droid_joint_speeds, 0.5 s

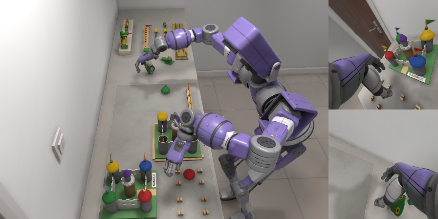R joints 132 83 -109 86 -111 54 -139, 524 -552 940, 0 1 -100, 87 -49 -1, 63, tips 15 8 125, 24 86 126, 7 86 126, -10 40 66. L joints 143 45 -110 111 70 -94 108, 539 220 1020, 0 0 -100, -70 -71 0, 63, tips 15 -8 125, 24 -86 126, 6 -86 125, -10 -40 66. Torso joints 398. Base. Camera 715 859 1976, -15 -70 -69, -97 23 -2

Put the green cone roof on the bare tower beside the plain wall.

[0.03, -0.02, -0.11, -0.06, 0.03, -0.09, -0.01, 0.34, 0.000, 0.000, 0.000, 0.000, 0.000, 0.000, 0.000, 0.000, 0.000, 0.000, 0.000, 0.000, -0.01, 0.00, 0.00, 0.00, 0.00, 0.00, 0.00, 0.34, 0.000, 0.000, 0.000, 0.000, 0.000, 0.000, 0.000, 0.000, 0.000, 0.000, 0.000, 0.000, 0.002, 0.000, 0.000, 0.000]
